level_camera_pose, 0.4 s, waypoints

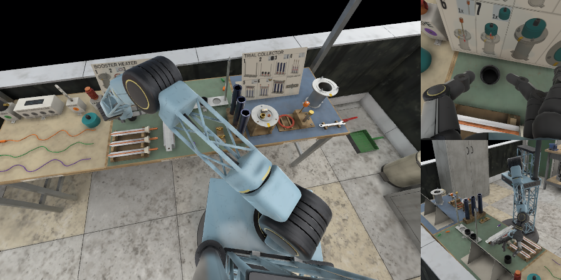R -509 845 652, -18 79 59, 96 0 29, 66, tips 0 -46 175, 30 124 157, 0 43 178, -30 125 157. Camera 1688, 0 88 47, 100 0 0
R373711413482579559596500529066t500500500i500500500m500500500r500500500

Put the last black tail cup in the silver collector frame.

R371723416483579559596499529067
